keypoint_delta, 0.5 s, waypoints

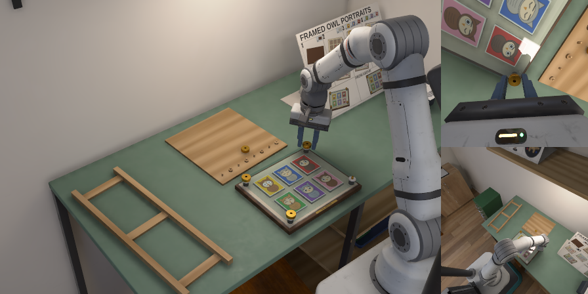R 260 980 1237, 0 100 0, -95 0 32, 31. Base. Camera 1032, 0 63 78, 100 0 0

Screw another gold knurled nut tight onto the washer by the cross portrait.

R500501500485499520516499479 B500500500
